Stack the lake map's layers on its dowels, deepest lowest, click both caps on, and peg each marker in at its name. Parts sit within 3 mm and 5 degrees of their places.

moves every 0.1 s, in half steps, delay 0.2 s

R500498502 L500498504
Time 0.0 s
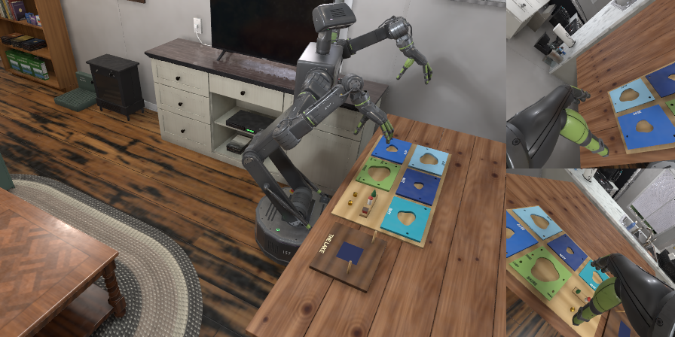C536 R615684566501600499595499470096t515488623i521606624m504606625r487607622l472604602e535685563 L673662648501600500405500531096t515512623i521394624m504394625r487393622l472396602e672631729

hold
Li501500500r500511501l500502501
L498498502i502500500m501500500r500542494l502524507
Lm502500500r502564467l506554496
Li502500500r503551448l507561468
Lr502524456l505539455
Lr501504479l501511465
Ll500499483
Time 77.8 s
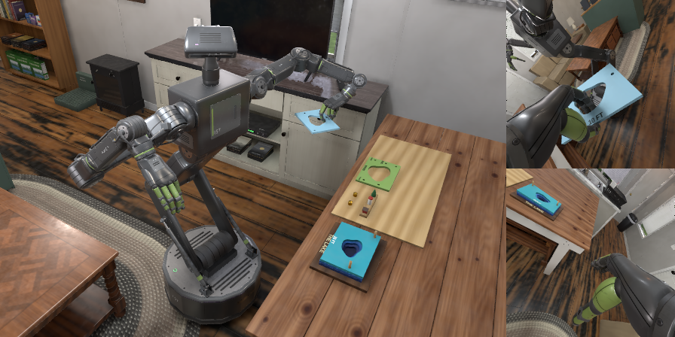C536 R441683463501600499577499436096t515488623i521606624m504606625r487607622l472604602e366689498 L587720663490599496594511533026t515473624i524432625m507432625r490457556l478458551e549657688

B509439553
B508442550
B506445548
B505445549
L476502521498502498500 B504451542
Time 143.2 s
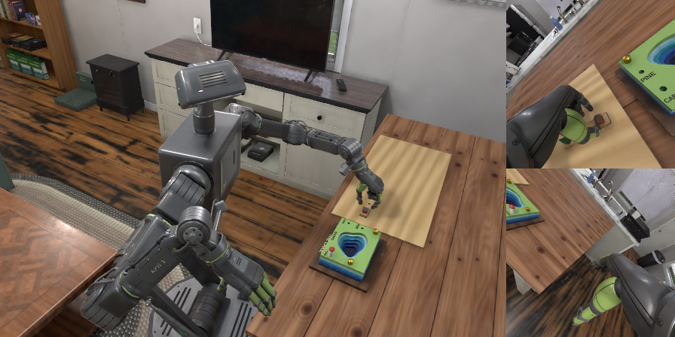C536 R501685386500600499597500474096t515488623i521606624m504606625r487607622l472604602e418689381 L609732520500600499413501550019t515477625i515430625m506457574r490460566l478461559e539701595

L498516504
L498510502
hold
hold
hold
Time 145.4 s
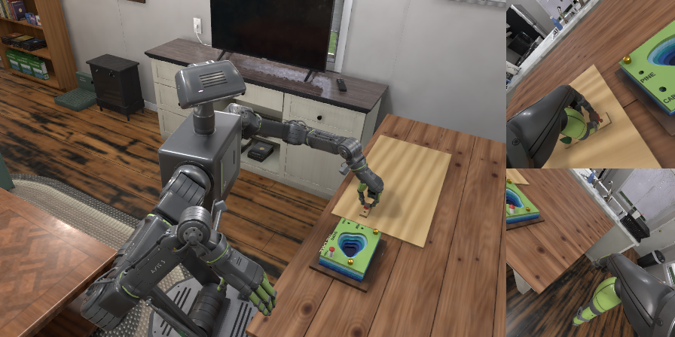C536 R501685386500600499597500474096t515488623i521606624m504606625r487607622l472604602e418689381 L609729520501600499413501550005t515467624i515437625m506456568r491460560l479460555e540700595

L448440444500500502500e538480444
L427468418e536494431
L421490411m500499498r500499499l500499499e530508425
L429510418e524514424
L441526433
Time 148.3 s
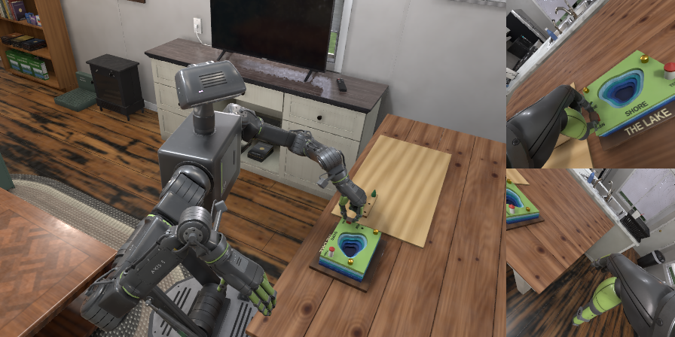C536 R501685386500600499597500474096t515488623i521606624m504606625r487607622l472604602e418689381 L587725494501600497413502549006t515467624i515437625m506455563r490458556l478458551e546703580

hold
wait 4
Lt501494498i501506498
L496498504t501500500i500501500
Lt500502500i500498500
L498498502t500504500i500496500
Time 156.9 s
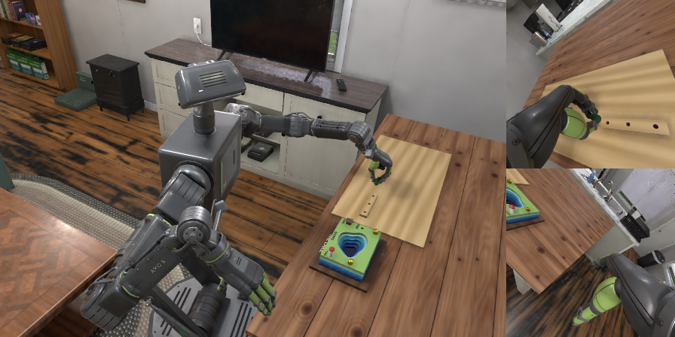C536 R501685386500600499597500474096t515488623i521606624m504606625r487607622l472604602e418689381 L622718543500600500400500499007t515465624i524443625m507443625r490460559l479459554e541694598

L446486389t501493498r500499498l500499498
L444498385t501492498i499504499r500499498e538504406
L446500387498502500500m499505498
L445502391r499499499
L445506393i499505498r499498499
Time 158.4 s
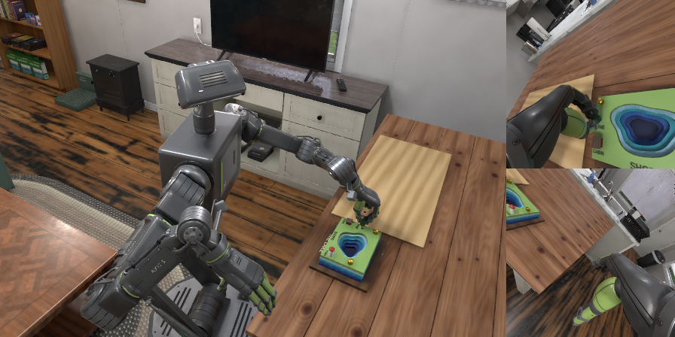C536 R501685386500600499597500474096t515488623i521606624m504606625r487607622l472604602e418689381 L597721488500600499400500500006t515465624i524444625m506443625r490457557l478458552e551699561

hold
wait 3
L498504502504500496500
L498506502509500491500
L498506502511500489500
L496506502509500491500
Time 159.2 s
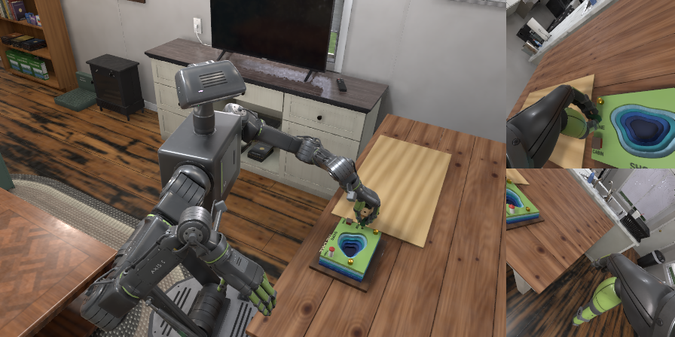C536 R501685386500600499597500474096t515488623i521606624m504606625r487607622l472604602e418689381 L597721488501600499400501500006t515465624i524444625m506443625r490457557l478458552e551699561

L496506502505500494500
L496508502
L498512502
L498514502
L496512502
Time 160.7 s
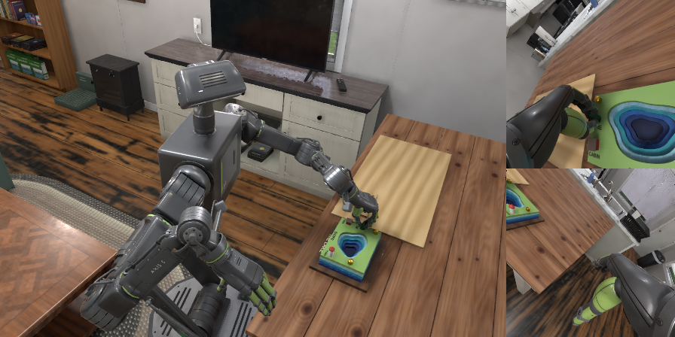C536 R501685386500600499597500474096t515488623i521606624m504606625r487607622l472604602e418689381 L597725488508600506400508500006t515465624i524443625m506443625r490458558l478458552e551701560

Lt500504500i500496500m500495500
L496498504t500510500i501488500m500487500r500500502l500500501
L496498504t500510500i500488500r500500503l500502504
L496492502t500507500i500492500r500501504l500501503
L496486502i499497500r500500504l501502505
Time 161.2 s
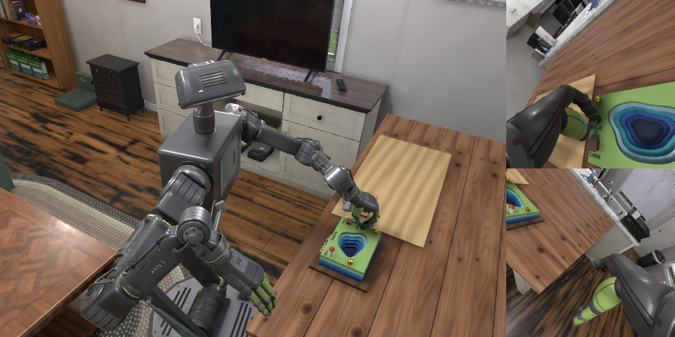C536 R501685386500600499597500474096t515488623i521606624m504606625r487607622l472604602e418689381 L597725488508600506400508500016t515470624i524438625m506438625r490458558l478458552e551701560

L496470502r500500502
L498448502r500500502l501501503
L492430503r500500502
L482418502l500500501e517456474
L470428503r500501501e515460477
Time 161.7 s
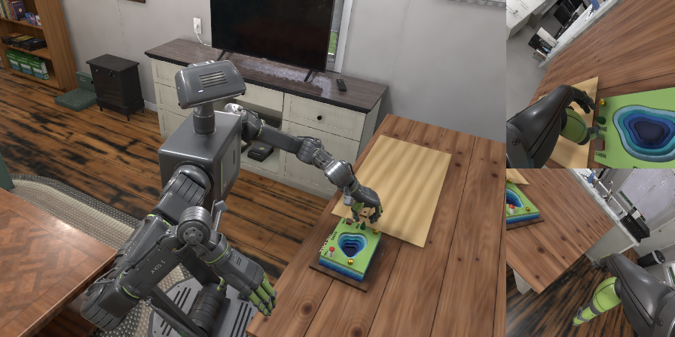C536 R501685386500600499597500474096t515488623i521606624m504606625r487607622l472604602e418689381 L597720488508600506400508500031t514477624i524430625m506430625r490458563l478461558e552698559

L457450505r500501501e510470485
L457476507e507478495
L469492507r500501501e504484498
L481498506e504484498
L488500503e504484498
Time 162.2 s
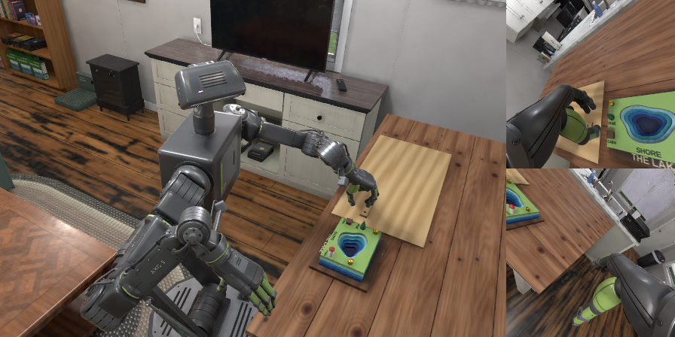C536 R501685386500600499597500474096t515488623i521606624m504606625r487607622l472604602e418689381 L590702489508599506400508500031t514477624i524430625m506430625r490459565l478461559e555689557

hold
hold
L496502504
hold
hold
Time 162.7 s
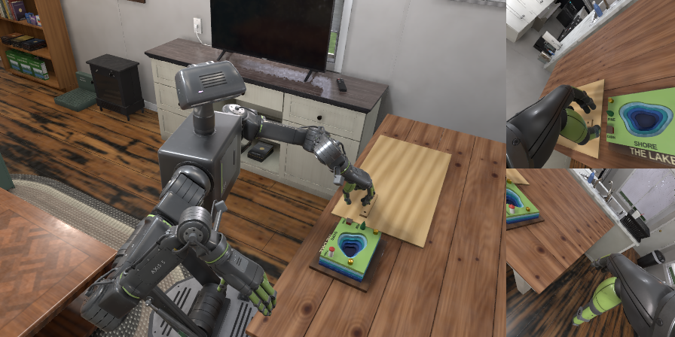C536 R501685386500600499597500474096t515488623i521606624m504606625r487607622l472604602e418689381 L587702489508599506400508500031t514477624i524430625m506430625r490460566l478461559e556686559

hold
hold
hold
hold
hold
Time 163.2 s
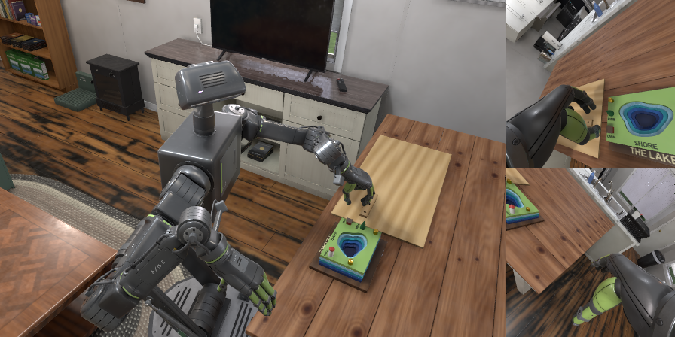C536 R501685386500600499597500474096t515488623i521606624m504606625r487607622l472604602e418689381 L587702490508599506400508500031t514477624i524430625m506430625r490460566l478461559e556686559

hold
hold
hold
hold
hold
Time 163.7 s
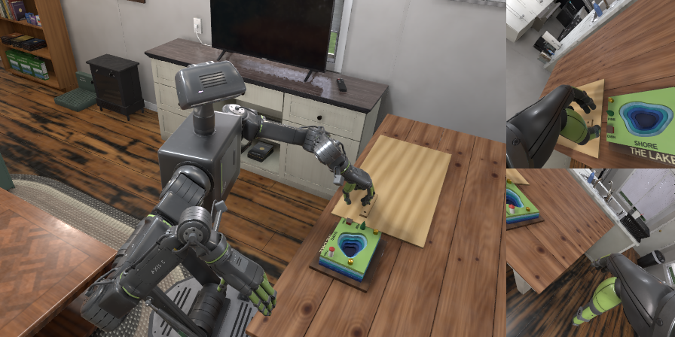C536 R501685386500600499597500474096t515488623i521606624m504606625r487607622l472604602e418689381 L587702490508599506400508500031t514477624i524430625m506430625r490460566l478461559e556686559

done
